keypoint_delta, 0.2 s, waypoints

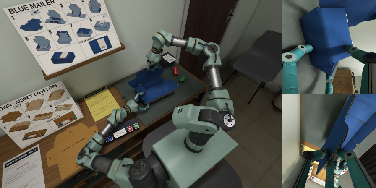R 21 627 744, -27 96 4, 38 15 -91, 0, tips 0 -7 146, 6 5 145, -3 6 145. L -39 793 600, 64 29 71, 7 -94 33, 94, tips 0 55 147, 47 -27 147, -48 -27 147. Base. Camera 862, -5 77 64, 100 6 0

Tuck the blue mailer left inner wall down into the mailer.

R486497529498506508530500433t500529478i467480467m531478466 L500500500501496502500505499t500500500i500500500m500500500 B500500500
